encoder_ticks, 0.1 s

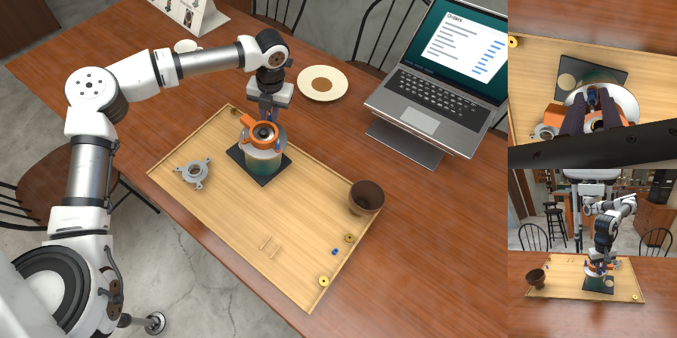R joints -48 107 97 81 72 86 -52, 822 73 899, 0 -1 -100, 35 -94 1, 21. Torso joints 556. Base. Camera 385 -250 1537, 38 34 -86, 64 -77 -2
1502,3264,3150,2971,2867,3023,1457,21,556,0,0,2048

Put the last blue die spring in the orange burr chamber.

1502,3267,3148,2969,2864,3027,1458,27,556,0,0,2048
